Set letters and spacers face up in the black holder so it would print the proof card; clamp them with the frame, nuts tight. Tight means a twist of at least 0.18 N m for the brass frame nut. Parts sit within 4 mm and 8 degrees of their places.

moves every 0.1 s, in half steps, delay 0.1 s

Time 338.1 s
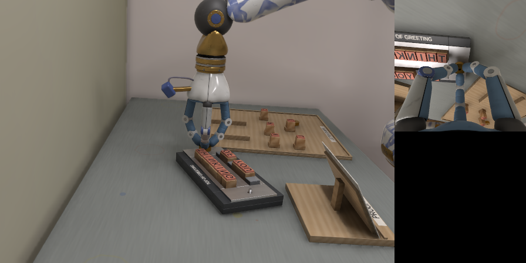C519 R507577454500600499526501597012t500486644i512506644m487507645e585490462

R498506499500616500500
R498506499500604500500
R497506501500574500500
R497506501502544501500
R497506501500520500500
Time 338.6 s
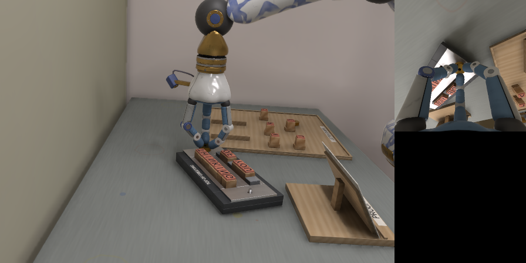C519 R508577454500600500590500544012t500486644i512507644m487507645e586491458

hold
hold
R496498500t500520488i472485478m528484478
R496490500502496501500t500514492i479489485m522488485
R497484501500478500500t500501499i494497496m507496496
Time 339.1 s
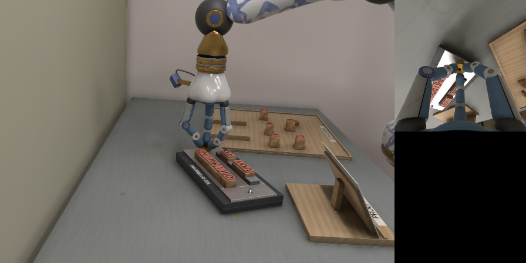C519 R508577454500600500592500539012t500487644i512507644m487508645e585491458

R499480502499456502500t500492503i506504502m495503502
R499484502499424502500t500490503i508505502m493504502
R501496498500396500500
R501502498498384499500t500496501
R500500500498382499500m498501500
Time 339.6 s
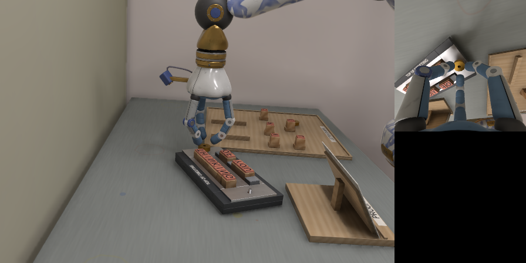C519 R507574454500600500551500586028t500477647i519511646m481511646e585489462

R500500500500380500500
R500500500499380502500
R502500501497380501500
R500498500498380499500
R500500500500382500500
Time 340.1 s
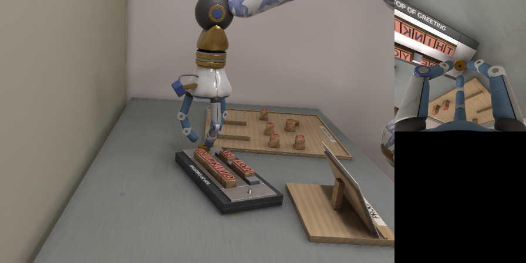C519 R507574454500600500447500585030t500477647i520511646m480511646e584488467

R500500500500382500500
R502500501498380499500
R500500500498380499500
R500500500498382499500
R500500500500382500500
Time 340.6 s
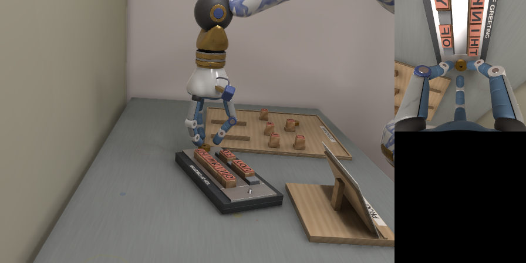C519 R507574454500600500400500492030t500477647i520511646m480511646e583488473

R500508500500386500500
R501514498498394499500
R500516500498424499500
R500514500499460502500
R502508501500484500500
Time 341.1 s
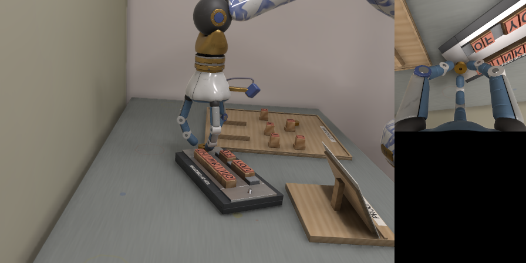C519 R507577454500600500441500419030t500477647i520511646m480511646e581490476

R502502501500496500500
hold
hold
R500498500500492500500
R498498499500484500500
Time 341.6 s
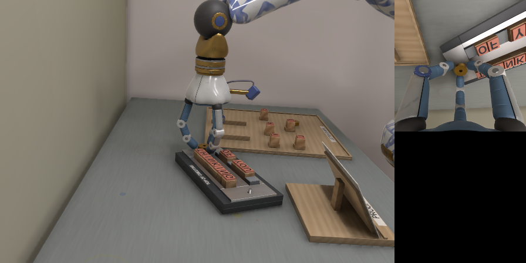C519 R507577454500600500445500417030t500477647i520511646m480511646e581490477

R500498500500486500500
hold
hold
hold
Rt500505500i496498500m504498500
hold
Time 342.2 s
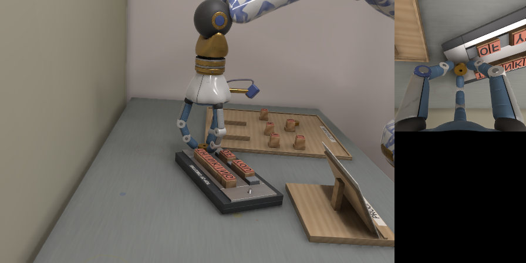C519 R507577454500600500451500413029t500477647i520511646m480511646e581490477

Rt500505500i496498500
Rt500505500i501500500m500501500
Rt500506497i493496496m508496496
Rt500517491i478487487m522487487
Rt500526483i467481475m533481475
Rt500527482i466480473m535480472
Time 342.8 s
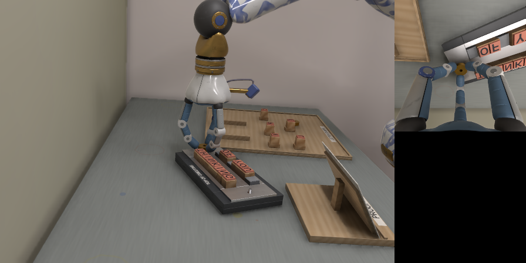C519 R507577454500600500451500413017t500484646i515509645m485509645e581490477

Rt500521486i470483476m530483476
Rt500522485i469483475m531483475
R500506500500510500500m531482475
R500506500500528500500
R502506501501558498500
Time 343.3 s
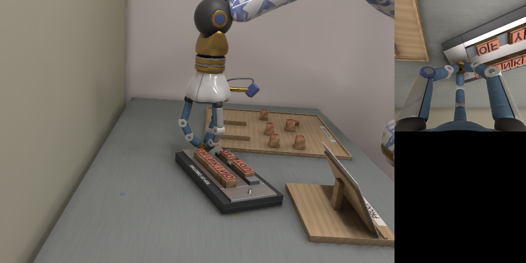C519 R507577454500600500447500415012t500488644i514507644m486508645e582490476

R502508501501592498500
R502510501501614498500
R502512501503622499500
R500514500503624499500
R501514503501624498500
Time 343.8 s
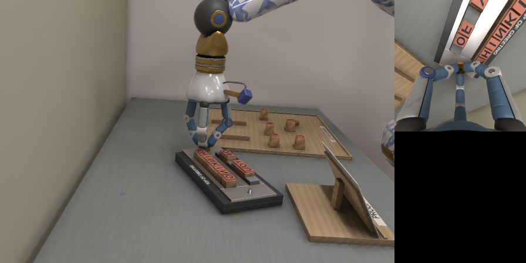C519 R507577453500600500401500489012t500488644i514507644m486508645e583489471

R501514503501624498500
R501514503501622498500
R501514503501620498500
R501514503501616498500
R501514503501596498500
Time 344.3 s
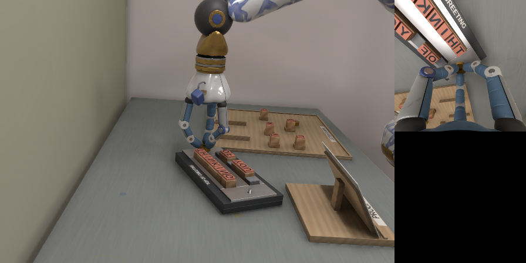C519 R507577453500600499444500583012t500488644i514506644m487507644e584489466

R502514501503562499500
R500514500501534498500
hold
hold
hold
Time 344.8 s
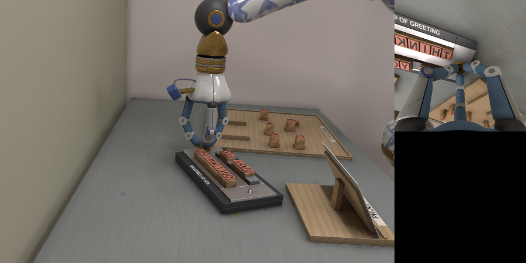C519 R507577453499600499481501598012t500488644i514506644m487507645e584490464

R499514502501512498500
R499514502501524498500
R499514502501528498500
R499514502501528498500
hold
